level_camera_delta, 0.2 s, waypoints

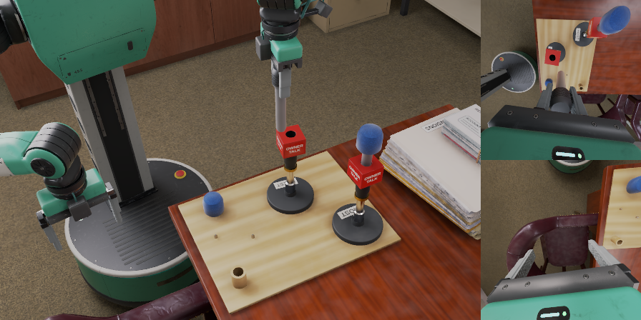R -342 788 635, 0 100 0, 86 0 50, 110. L 41 643 865, 0 100 -1, 26 0 -96, 33. Camera 1036, -4 70 71, 100 6 0

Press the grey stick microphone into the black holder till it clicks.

R500500500 L518487533501500500467
